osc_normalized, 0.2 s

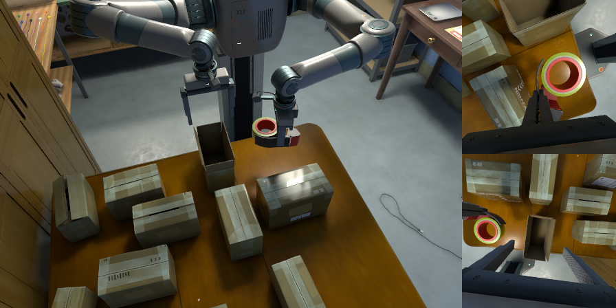R 500 -275 324, 0 0 -100, -4 -100 0, 128. L 580 -54 211, 0 0 -100, -97 24 0, 3. Base. Camera 1297 -395 1085, -63 14 -77, 27 96 -4

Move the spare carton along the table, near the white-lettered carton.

[0.003, 0.009, -0.119, -0.054, -0.001, -0.001, -1.00, 0.000, 0.000, 0.000, 0.000, 0.000, 0.000, 1.00, 0.000, 0.000, 0.000]
